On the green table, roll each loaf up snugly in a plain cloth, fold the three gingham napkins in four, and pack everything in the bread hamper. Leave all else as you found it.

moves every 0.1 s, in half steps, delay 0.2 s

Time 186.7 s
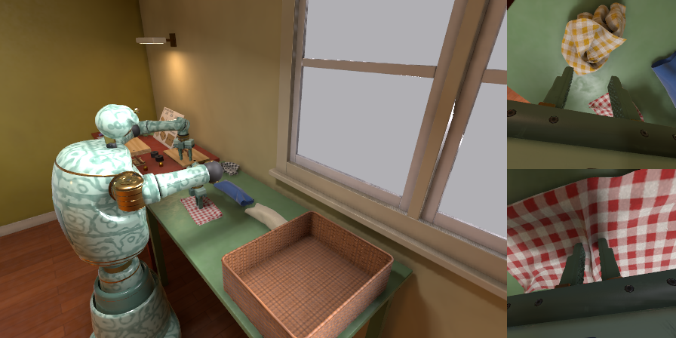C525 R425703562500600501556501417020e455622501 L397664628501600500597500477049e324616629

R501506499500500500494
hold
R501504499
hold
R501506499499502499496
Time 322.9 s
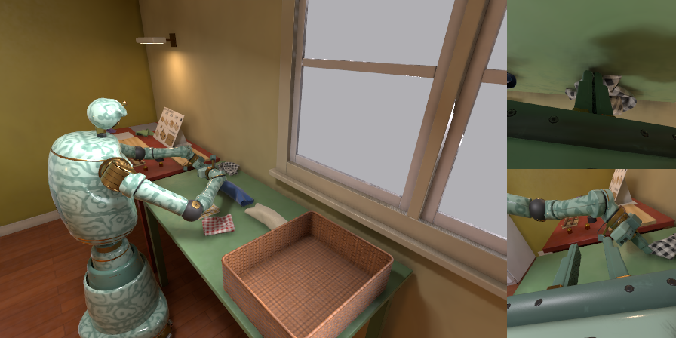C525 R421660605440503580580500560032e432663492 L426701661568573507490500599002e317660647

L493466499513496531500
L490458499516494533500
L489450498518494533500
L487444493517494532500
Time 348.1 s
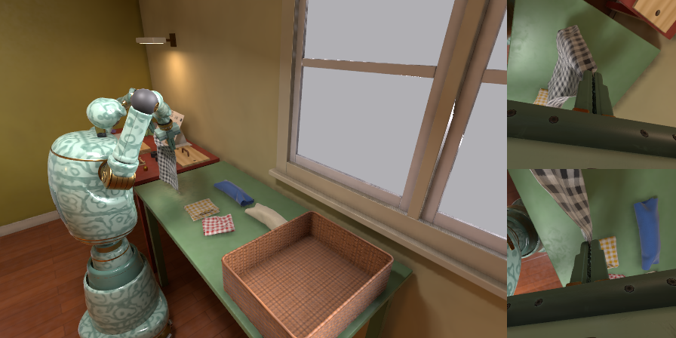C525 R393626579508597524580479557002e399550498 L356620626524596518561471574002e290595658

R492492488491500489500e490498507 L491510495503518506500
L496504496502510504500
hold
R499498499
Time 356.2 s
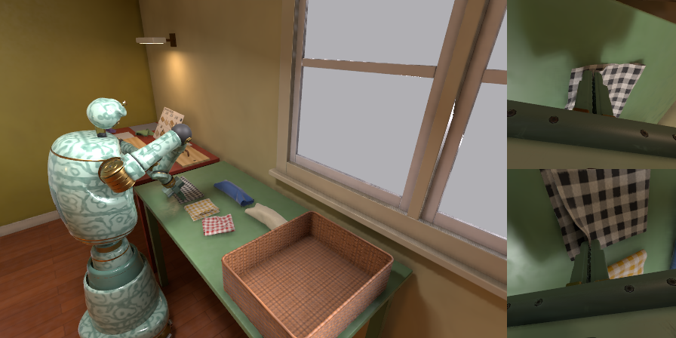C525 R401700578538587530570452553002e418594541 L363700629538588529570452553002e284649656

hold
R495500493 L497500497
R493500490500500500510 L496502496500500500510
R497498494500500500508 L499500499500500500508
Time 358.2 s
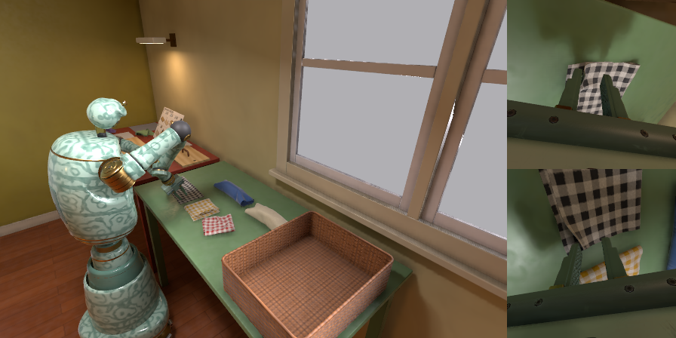C525 R400695576537589528571454553029e418590539 L362695629534590526572457555030e284647657

R514454472491514519503 L507450498487516523500
R521458468491516522500 L516454501487516523500
R524464465492516520500 L521458503490514520504
R521474468495512514500 L520468502494512516500
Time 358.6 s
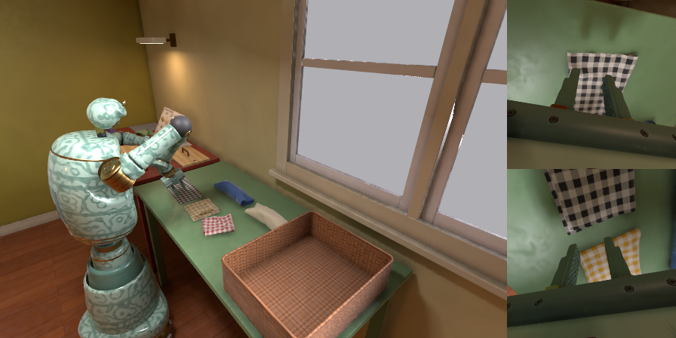C525 R401685571528594520580466550035e422582528 L362684629521597515582474551033e289639660

R516484477496508507500 L516480501495508512500
R508492488497504503500 L507490501
hold
hold
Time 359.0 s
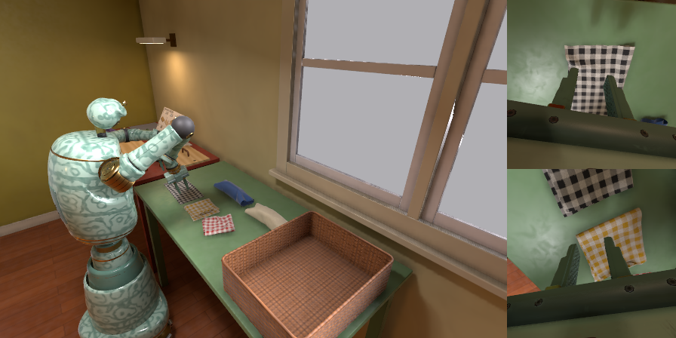C525 R405680565520597515586475544035e427579514 L366678629511599509588486546037e297634661

hold
R508498488500508503500 L500504500500510500500
R517498478500514503503 L501508501500518503500
R526498469502520504500 L503512503500526503500
R532496465500524506500e527516444 L503512503500530503500
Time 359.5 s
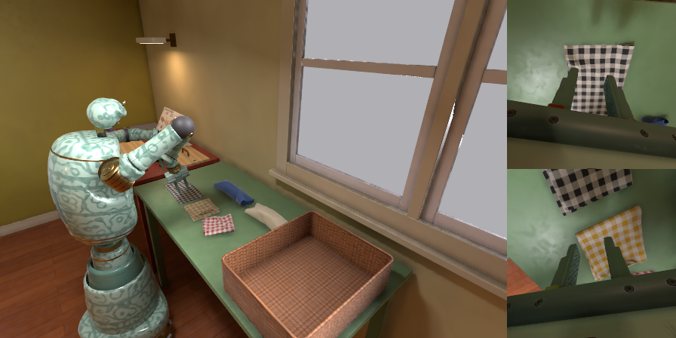C525 R406679564519597514588476542035e428579512 L366679629512599508589486543037e298634661

R534494463500526506500e533528435 L503514503500532503500
R534496460500528506500e531534434 L506514503500534503500
R534496460500528506500e525532434 L504514504500534503500
R534496460500526506500e520532434 L503514503500534503503
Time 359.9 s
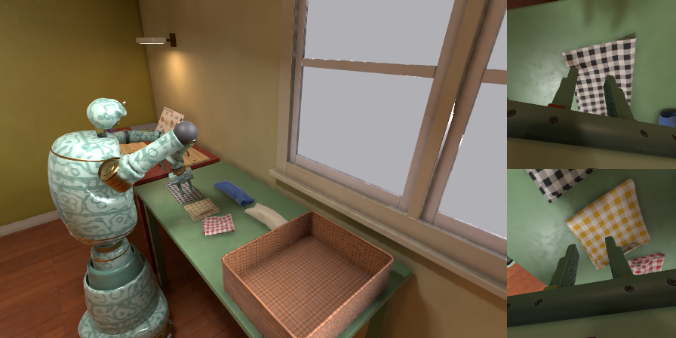C525 R413679557518598512594480526038e433582501 L367682630511599506597488523037e298637660

R535496462500526506500e516532433 L503516503500534503500
R535496462500528506500e511532434 L504514504500532503500
R534496463499528504500e510532436 L504514504500532503500
R534494463500526503500e506536437 L504514504500534503500
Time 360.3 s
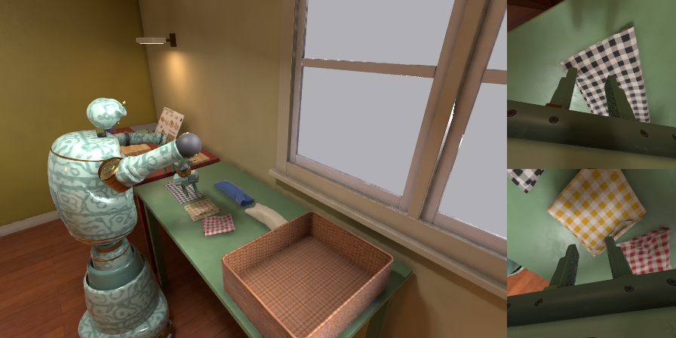C525 R421678548515598509599484506038e438589486 L368685631510599503599490497040e298641659

R534496460502526504500e500538438 L503514503500532503500
R534496460500526506500e496532442 L503514503500532503500
R535496462500526506500e492524449 L503514503500534503500
R534496463500526506503e491524451 L504514504500534503500
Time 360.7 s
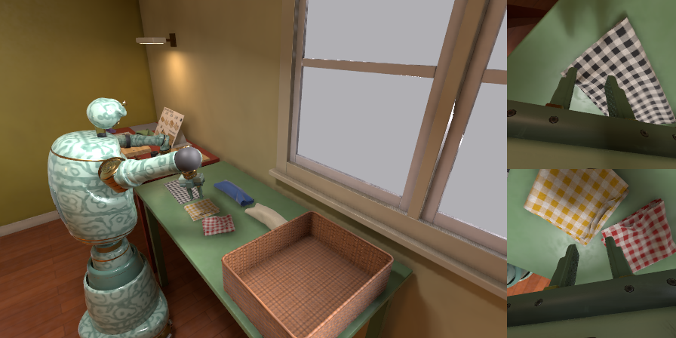C525 R428677540513599507598488486038e439597471 L369688632508600501596492473040e298644659

R534496460499528504500e489522452 L504514504500532503500
R535496462499528504500e490526455 L503516503500532503500
R535494462500526506500e487528455 L504514504500534503500
R535496462500526506500 L504514504500534503503
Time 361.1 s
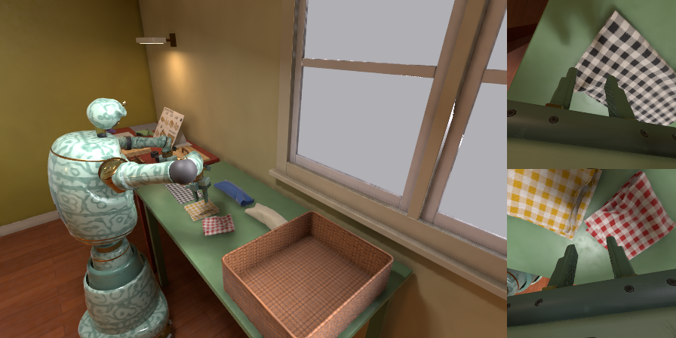C525 R436676532509599505594493466041e437602460 L370692632506600499586494449040e299647658

R534496460500526506500 L503514503500532503500
R532496465500526503500 L502514504500530503500
R526496472500522503500 L502510504500526503500
R518496481500514503500 L501506501500518503500
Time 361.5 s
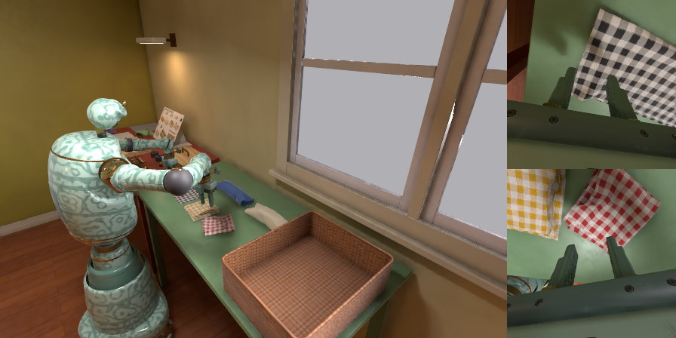C525 R444675523505600504586497448041e434607450 L371695633503600498571496429043e301649656

R509498490 L500504500500508500500
hold
R499500499499500499500
L500498500
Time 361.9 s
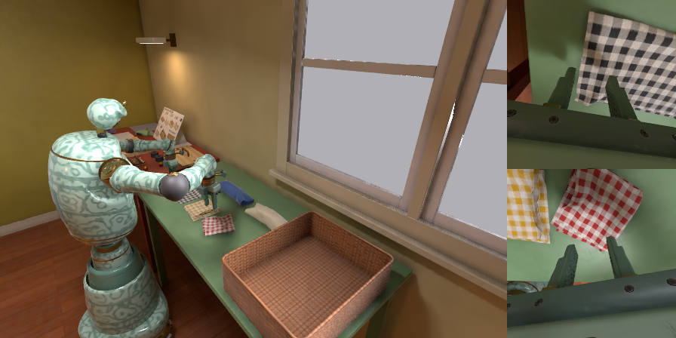C525 R448675519504600504579499439041e432609447 L372697634502600497560497420043e302651656

hold
hold
L497498503 B500499500
L495498506 B500497500
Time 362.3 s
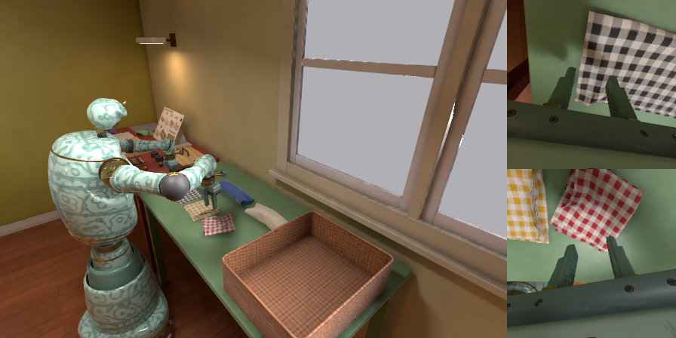C525 R448675519504600503579499439041e432609447 L372697634502600498560497420043e301651656

L493500507 B500495500
L492500509 B500493500
L489498515 B500491500
L487498518 B500490500
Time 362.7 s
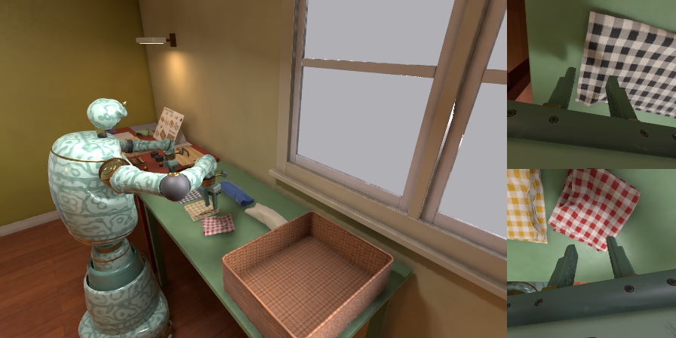C525 R449675517504600503579499439041e433609446 L372697634502600497560497420043e301651655

L484500518 B500488500
L482500519 B500487500
L481498521 B500486500
L480498525 B500485500
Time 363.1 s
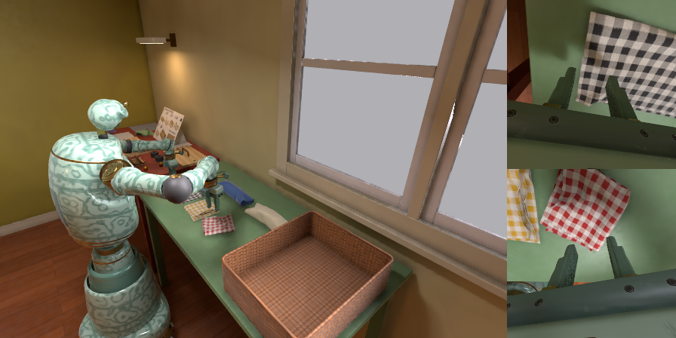C525 R452675514504600503579498439041e435609443 L371697634502600497560497420043e300650652

L478500526 B500484500
L480500525 B500484500
L480498525 B501484499
L480498525 B501484499
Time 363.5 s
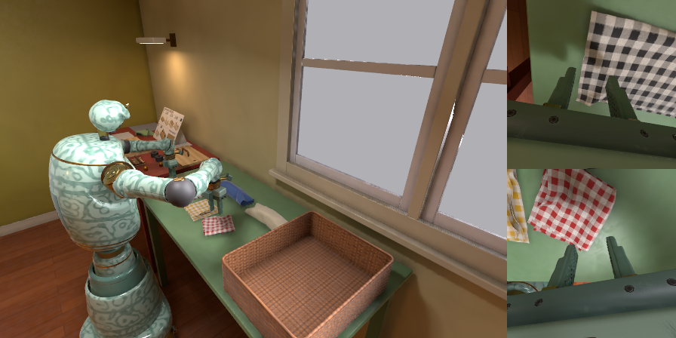C525 R456675508504600503579499439041e439609437 L371697634502600498560497420043e299649647

L480500525 B500485500
L480500522 B500486500
L481498521 B500487500
L485500519 B500488500
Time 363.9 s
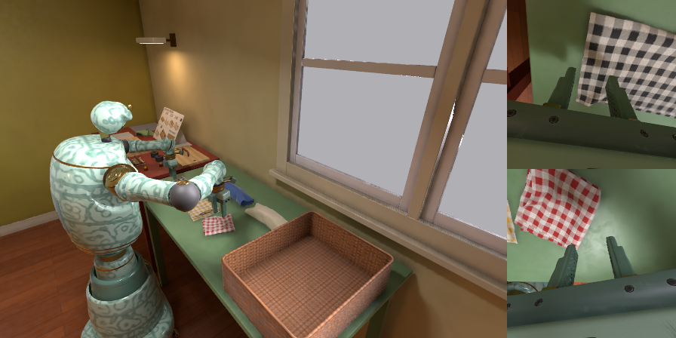C525 R460675503504600503579499439041e444609432 L371697634502600498560497420043e298647642

L487500518 B500489500
L488498513 B500491500
L491498510 B500493500
L492500509 B500494500
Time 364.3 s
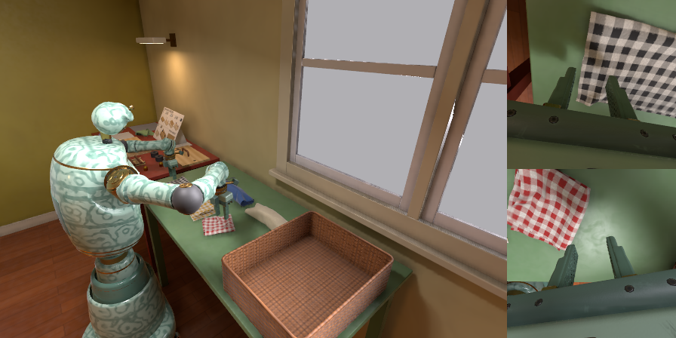C525 R463675499504600503579499439041e447609428 L371697634502600498560497420043e298646638

L495500506
hold
hold
R499498501
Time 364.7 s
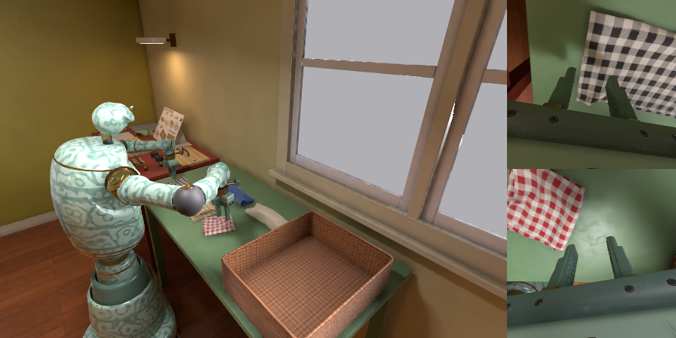C525 R465675497504600503579499439041e448609426 L372697634502600498560497420043e298645636

hold
hold
hold
hold
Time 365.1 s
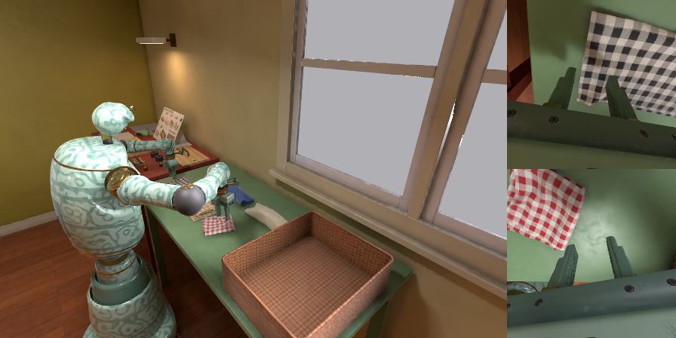C525 R464675497504600503579499439041e448609426 L371697634502600498560497420043e297645636

L501510499
L503522497
L503526497
L503524497
L501514499
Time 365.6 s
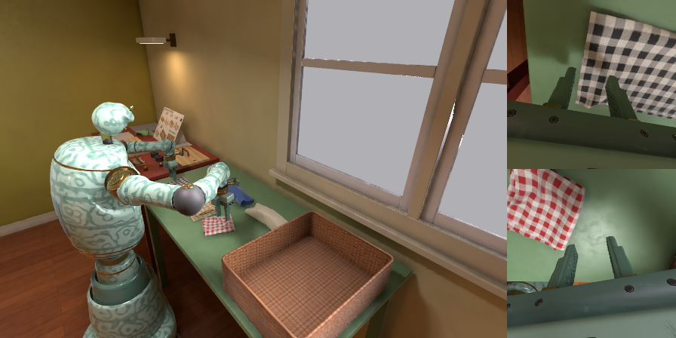C525 R464675497504600503579499439041e448609426 L372699634502600498560497420043e298646636

L500504500
hold
hold
L499504499
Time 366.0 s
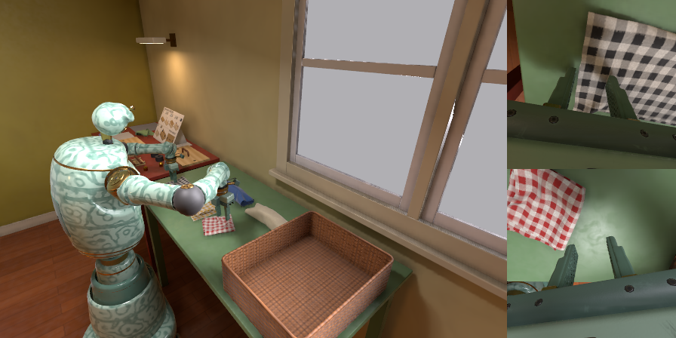C525 R464675497504600503579499439041e448609426 L372703634502600498560497420043e298648635

L499510499
L500512500
L500508500
L499506499
hold
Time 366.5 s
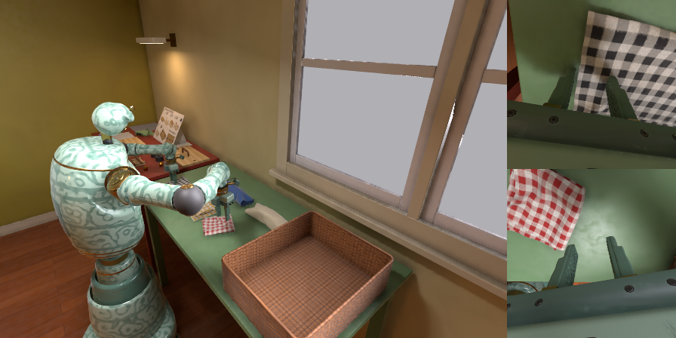C525 R464675497504600503579499439041e448609426 L372704634502600498560497420043e298649635

hold
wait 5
L499506499499500501500
hold
L499506499500500500500
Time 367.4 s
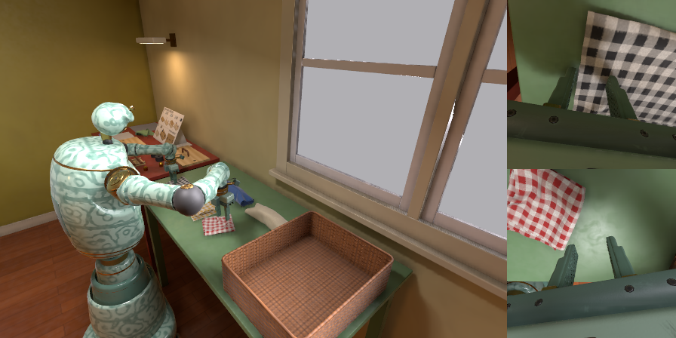C525 R464675497504600503579499439041e448609426 L372704634503600497560496420043e298649635

hold
hold
hold
L500506497500500500493
L501506496
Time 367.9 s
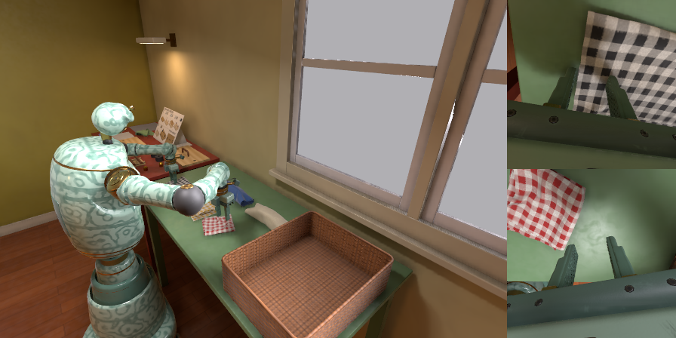C525 R464675497504600503579499439041e448609426 L372704634503600497560496420043e298649635

L501506496499500501492
L503506494
L503506494500500500495
L504506493
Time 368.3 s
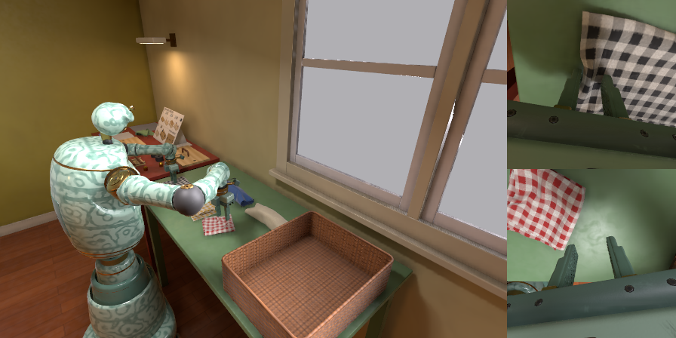C525 R464675497504600503579499439041e448609426 L373704633503600497561496421028e298649635

L503506494500500500494
L504506493
L503506494499500501494
L503506494
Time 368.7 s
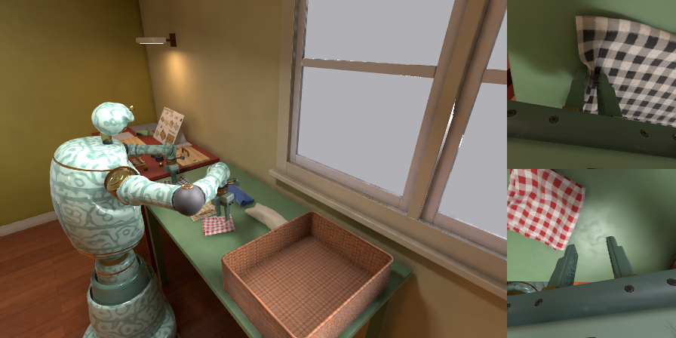C525 R464675497504600503579499439041e448609426 L374704632503600497561495421017e299649635

L503506494500500500496
L504506493
L502506491
L501506493
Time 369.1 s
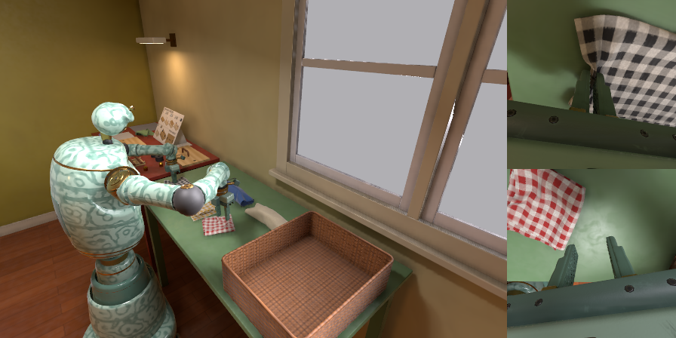C525 R464675497504600503579499439041e448609426 L374704631503600496561495421007e300650635

L503506494
hold
hold
hold
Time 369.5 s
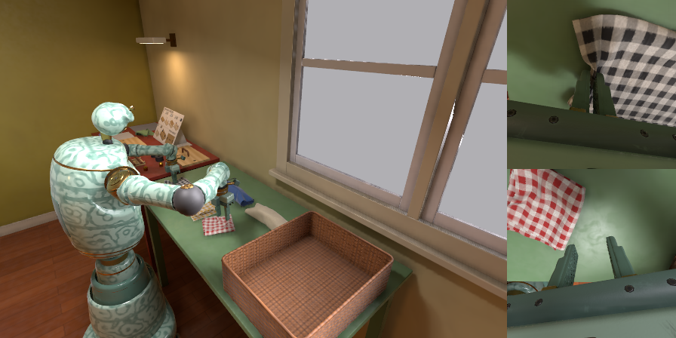C525 R464675497504600503579499439041e448609426 L375704630503600497561495421007e301650635

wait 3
L501488499503500503500
L503476494506500505500
L509464487510502509495
L513456480513502512500
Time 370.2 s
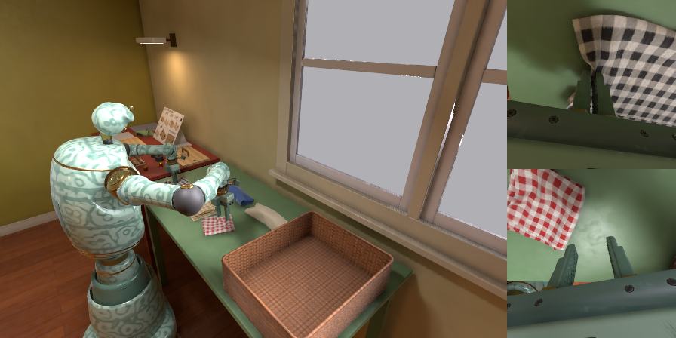C525 R464675497504600503579498439041e448609426 L375702630502600498561497421005e301650635

L517454478515500511500
L519456477513500509500
L520458475512500511500
L520458472512500511500
